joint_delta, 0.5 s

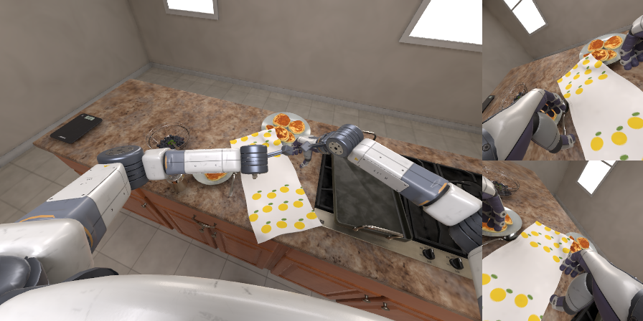R joints 55 43 -68 95 -127 53 -150, 600 -142 1077, -4 10 -99, 91 40 0, 51, tips 15 14 124, 21 80 125, 4 79 125, -12 80 121, -27 82 109. L joints 59 22 -83 106 24 -96 104, 524 31 1076, 4 -10 -99, -92 -40 0, 50, tips 15 -14 125, 21 -79 126, 4 -80 126, -13 -80 121, -27 -81 109. Torso joints 924. Base. Head 9 52. Camera 124 11 1629, 62 9 -78, 15 -99 0

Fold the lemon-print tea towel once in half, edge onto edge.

R467374474257488381436501t500500500i500500500m500500500r500500501l500500500 L464476456290455708459499t500500500i500500500m500500499r500501501l499501501 T499 B500500500
